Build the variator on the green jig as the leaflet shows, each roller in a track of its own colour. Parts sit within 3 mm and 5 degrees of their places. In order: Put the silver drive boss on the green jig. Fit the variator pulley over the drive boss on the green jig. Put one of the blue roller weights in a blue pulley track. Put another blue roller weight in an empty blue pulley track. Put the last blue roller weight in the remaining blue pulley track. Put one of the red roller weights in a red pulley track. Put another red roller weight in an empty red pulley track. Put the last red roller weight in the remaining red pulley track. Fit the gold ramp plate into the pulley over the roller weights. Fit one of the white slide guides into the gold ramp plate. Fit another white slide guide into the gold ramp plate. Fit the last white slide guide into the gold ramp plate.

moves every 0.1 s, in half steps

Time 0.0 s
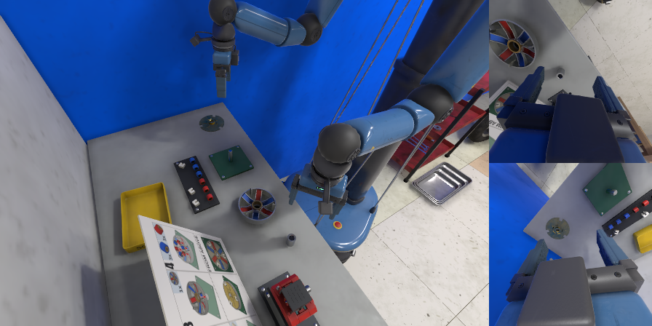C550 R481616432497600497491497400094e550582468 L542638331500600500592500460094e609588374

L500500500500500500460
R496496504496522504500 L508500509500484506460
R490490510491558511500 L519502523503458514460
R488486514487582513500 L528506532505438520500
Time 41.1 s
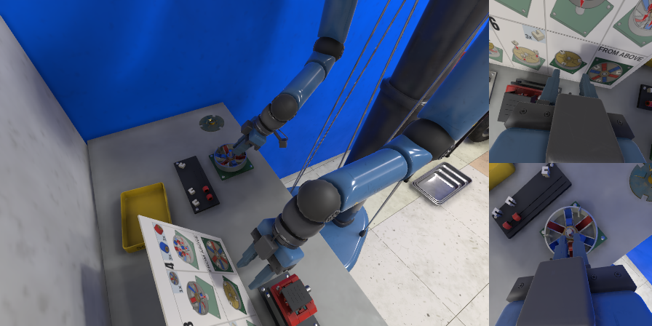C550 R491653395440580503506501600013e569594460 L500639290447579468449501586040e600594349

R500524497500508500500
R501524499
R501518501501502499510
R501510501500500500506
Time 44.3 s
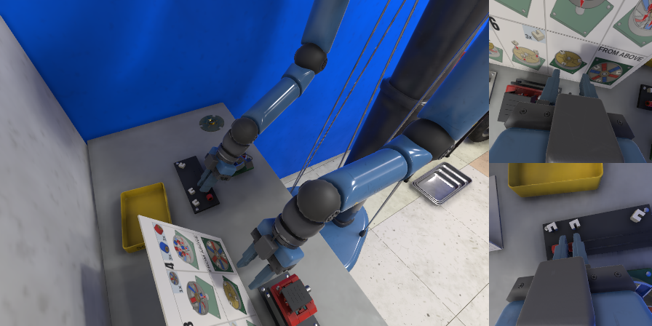C550 R465661362444578471455501589013e549591435 L500639290447579468449501586040e600594349

hold
R500496500
R500478500501498499500
R501458501503494497500
R507440513506482494500
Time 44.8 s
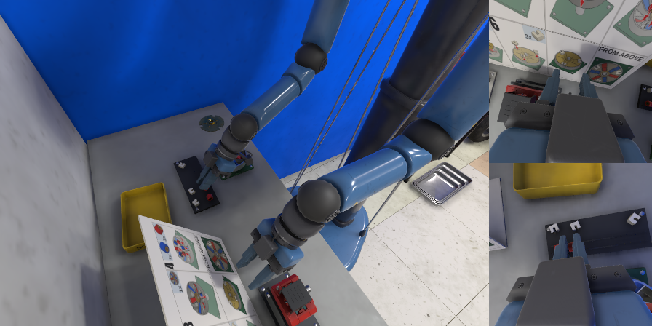C550 R465656361445578471453500588013e550592436 L500639290447579468449501586040e600594349

R517434529509470492500
R530450549509464492500
R543476567509464492500
R548494576506462492500
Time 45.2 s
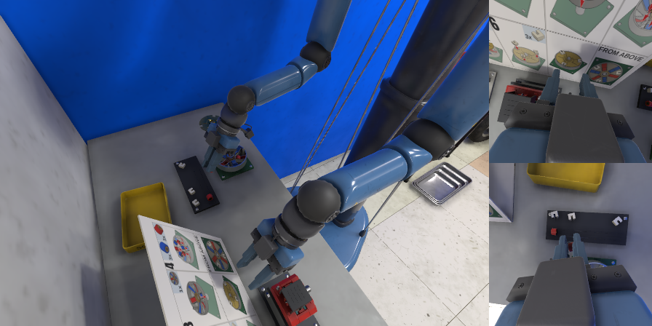C550 R471646372458584464433498574013e556594445 L500639290447579468449501586040e600594349

R547504574506464492500
R542516566504470493500
R532528550501476496500
R517534529501486499500
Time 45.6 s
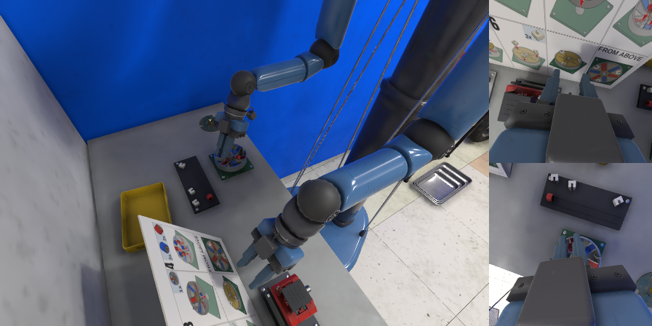C550 R480649386472586458417500556013e564595453 L500639290447579468449501586040e600594349

R506532509
R500520500
hold
hold
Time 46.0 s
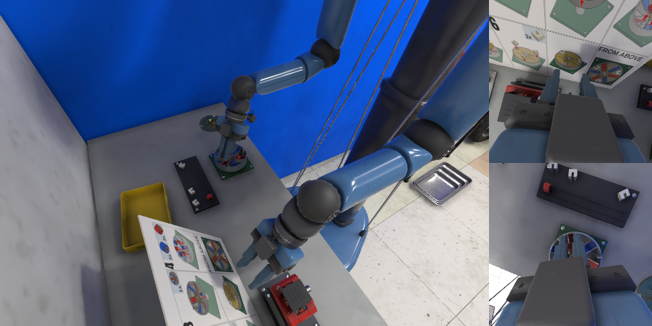C550 R481653387473586458416500555013e565595453 L500639290447579468449501586040e600594349

hold
R500512503500502500500
R499526501500506500500
R499524501
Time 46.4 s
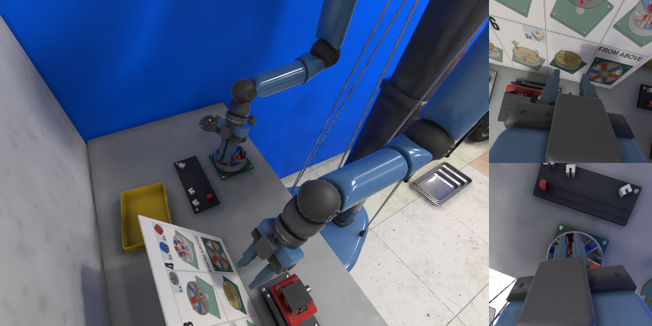C550 R481657387472586458418500557013e564595453 L500639290447579468449501586040e600594349

R500516500500502500510
R500508500500500500506
hold
R501500501
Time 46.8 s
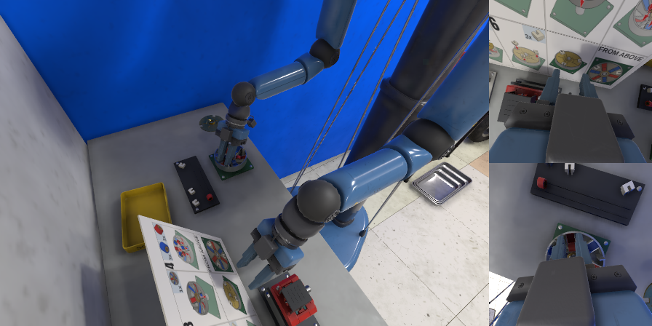C550 R480658387472586458418500557022e564595453 L500639290447579468449501586040e600594349

R501496501
R500478500
R499458496500502500500
R492450472499512501500
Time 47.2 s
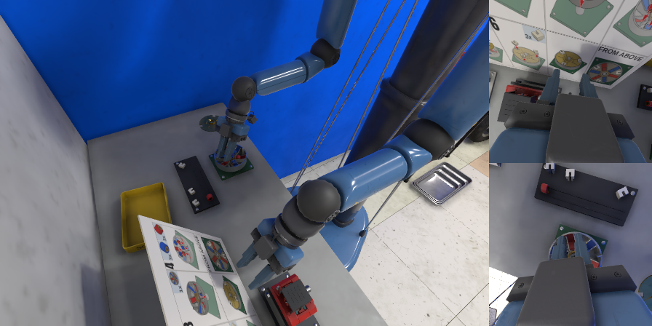C550 R480652386471586459419500558019e565595453 L500639290447579468449501586040e600594349

R482454445499522504500
R474472425496530507503
R470490415494536508500
R470500412493536510500
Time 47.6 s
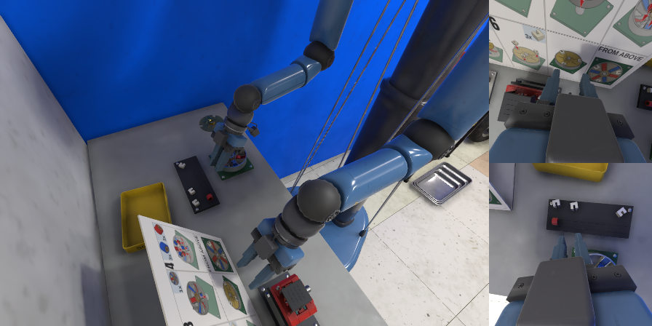C550 R474647369457583465435498576021e558594447 L500639290447579468449501586040e600594349

R470508415491536508500
R476522429491532508500
R482534447491526508500
R492538472493516504500
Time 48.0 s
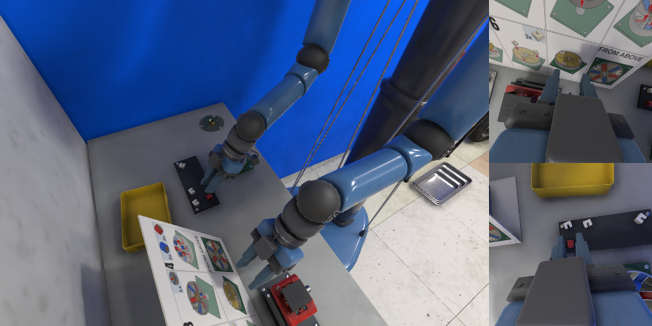C550 R470653355445578471453500588022e551592435 L500639290447579468449501586040e600594349

R497534489496508501500
R501520499
hold
hold
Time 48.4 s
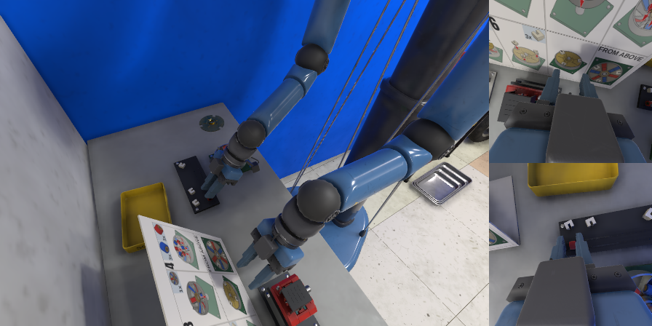C550 R470657354444578471455500589022e549591433 L500639290447579468449501586040e600594349

hold
R497510500
R496520499
R497518500
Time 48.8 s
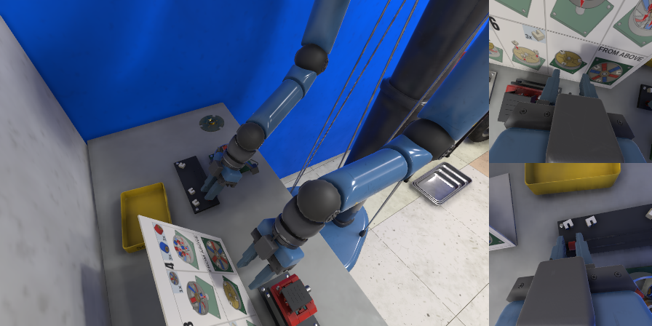C550 R469660354444578471455500589022e549591432 L500639290447579468449501586040e600594349

R500512500500500500485
R500506500
hold
hold
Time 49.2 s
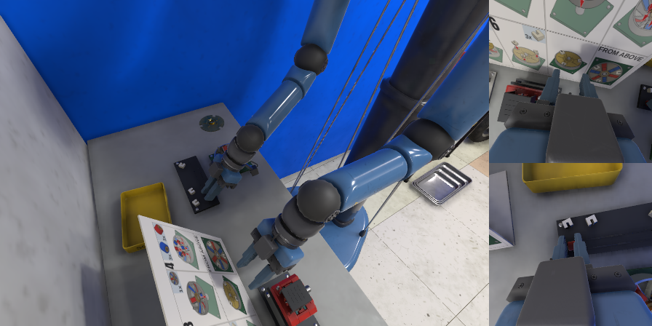C550 R469661354444578471455500589014e548590431 L500639290447579468449501586040e600594349

hold
hold
R500496500
R500476500501496499500
R501456501504488499500
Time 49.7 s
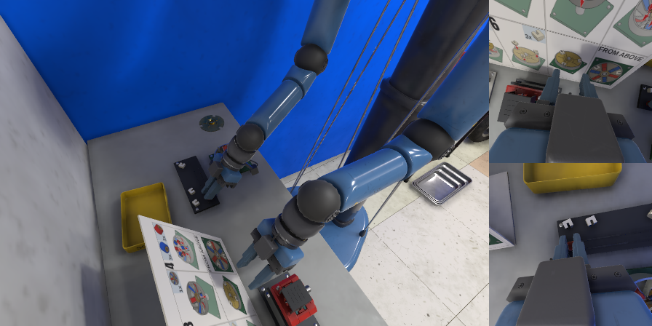C550 R469659354445578471454500589013e548591432 L500639290447579468449501586040e600594349

R503440509510470493500
R507434518514452489500
R514442537514438489500
R520462558513430490500
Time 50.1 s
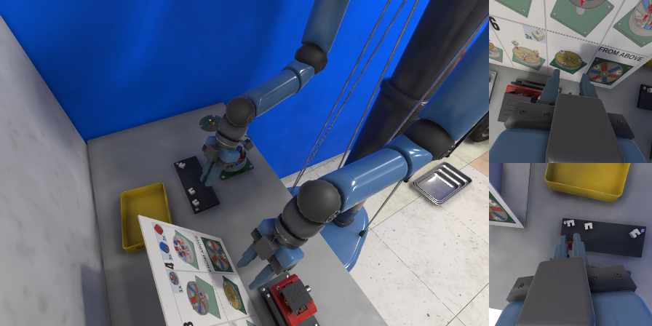C550 R471646358461584463427497569013e549592438 L500639290447579468449501586040e600594349

R526480575507428490500
R529490584504426490500
R528496587502424493500
R530500588497424494500
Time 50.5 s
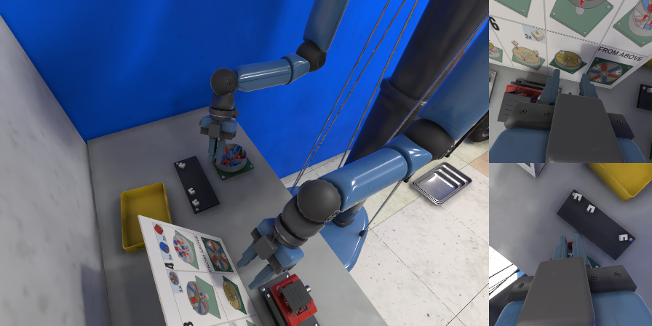C550 R477642376490587452402500520013e551593445 L500639290447579468449501586040e600594349

R530504588490426496500
R530510591486426497500
R524522580486436497500
R519536562486450497500
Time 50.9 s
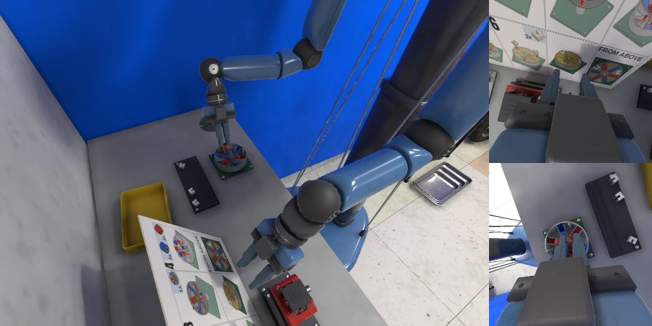C550 R483645394519582446405501467013e548593448 L500639290447579468449501586040e600594349

R512542538490470498500
R505540514
R501526501
hold
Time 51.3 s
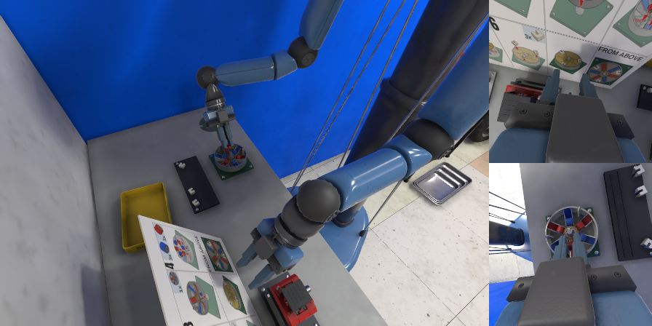C550 R484653399527580446411500455013e545592449 L500639290447579468449501586040e600594349

R500502500
hold
hold
R500508500500498500500
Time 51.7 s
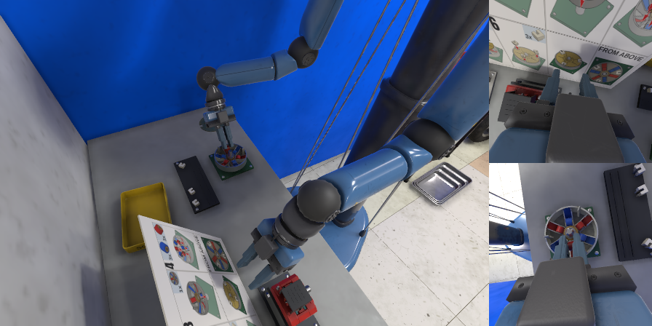C550 R484653399527580446411500455013e545592449 L500639290447579468449501586040e600594349

R500522500
R500524500
R500518500500500500510
R500510500500500500506
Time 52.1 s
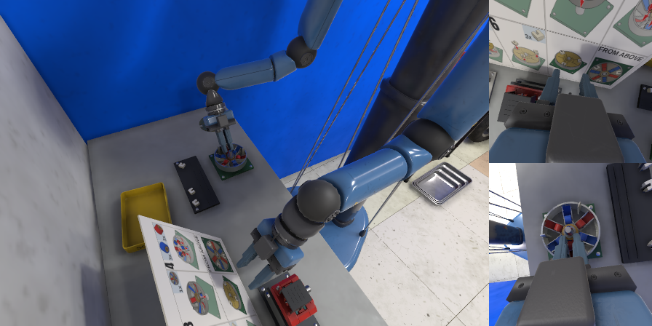C550 R484657399528580446411500454013e544592448 L500639290447579468449501586040e600594349

R500504500
hold
hold
R500482500
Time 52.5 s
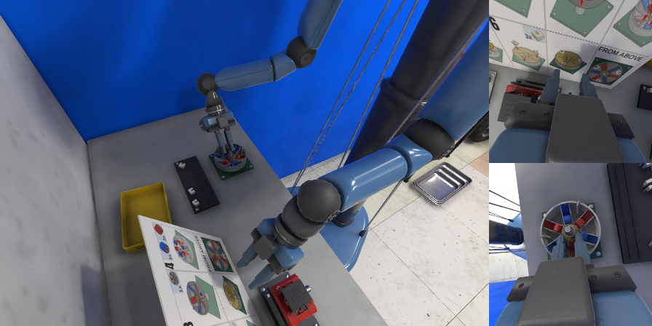C550 R484658399528580446411500454019e543592448 L500639290447579468449501586040e600594349

R499456501
R490450518510520499500
R480460542523546497515
R474476556528564498500
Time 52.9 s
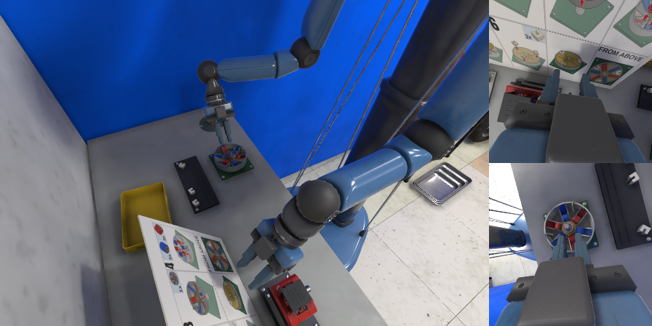C550 R482649403519584449405504470019e548593450 L500639290447579468449501586040e600594349

R469490560527572499500
R467498560523574500500
R465502562517576503500
R467502563514578506500
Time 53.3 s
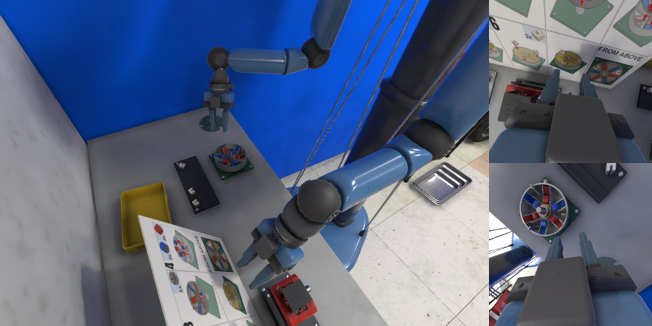C550 R475648415497591459402505519034e557594452 L500639290447579468449501586040e600594349

R469502566511578509500
R471500567505578511500
R471502567500578514500
R471504567496576515500
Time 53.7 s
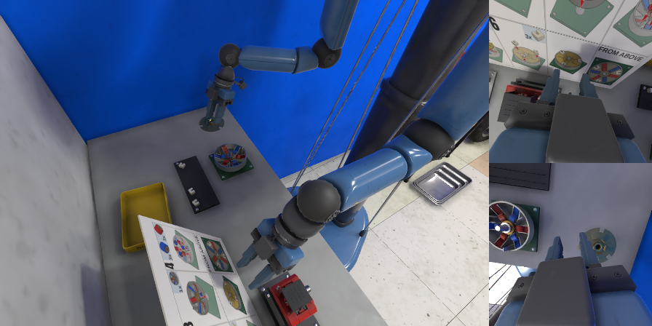C550 R468648432467592477435496576034e567595454 L500639290447579468449501586040e600594349

R472508569493576518500
R475518566488574522500
R478530561486570525500
R487536544488552520500
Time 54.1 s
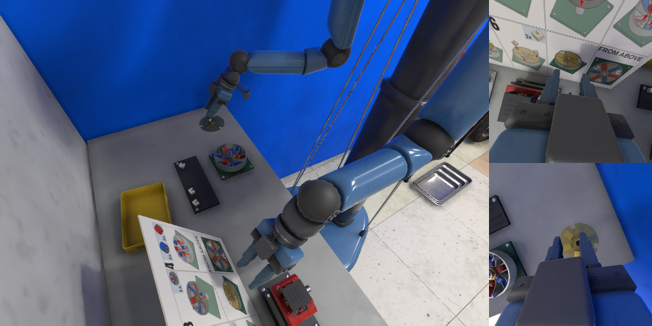C550 R463651444447585492479496598034e574594454 L500639290447579468449501586040e600594349

R495538521494528511500
R498528507497510506500
hold
hold
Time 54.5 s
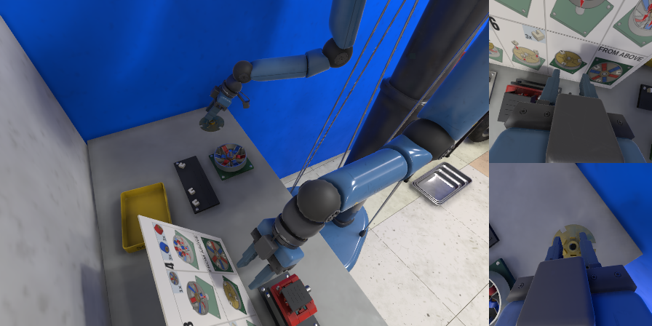C550 R461658449440580499498500600034e575594454 L500639290447579468449501586040e600594349

hold
R500512500
R501524501
R501526501
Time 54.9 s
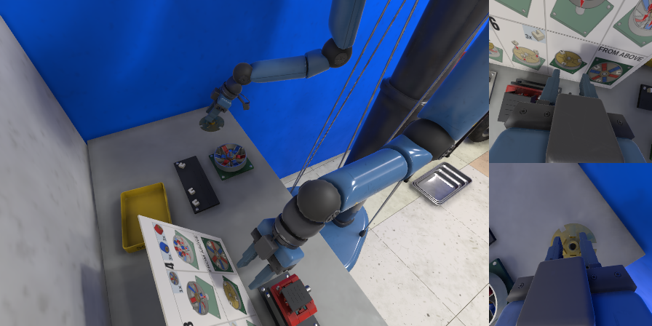C550 R461659449440580499498500600034e574594454 L500639290447579468449501586040e600594349

R500522500
R500518500
R500514500500500500480
hold
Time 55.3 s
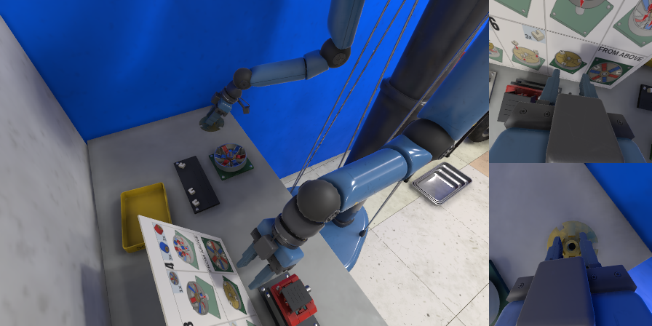C550 R461664449440580498498500600034e573594454 L500639290447579468449501586040e600594349

hold
hold
hold
hold
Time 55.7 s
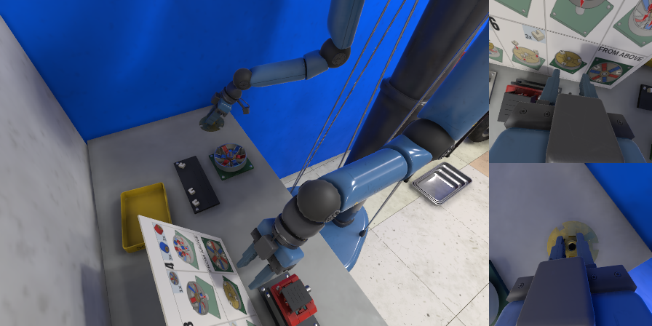C550 R461665449440580499498500600024e573594454 L500639290447579468449501586040e600594349

R501496499500498500500
R501476499501496499500
R501450499501492499500
R503428489501476496500
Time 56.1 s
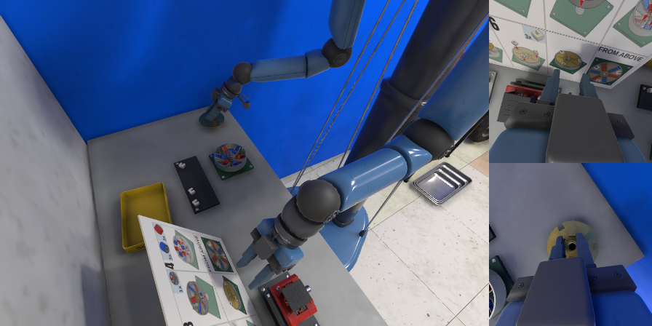C550 R462658448441581496492500600024e575594454 L500639290447579468449501586040e600594349

R507418473502460493500
R519428445503452492500
R529450421502450493500
R537474406500448494500
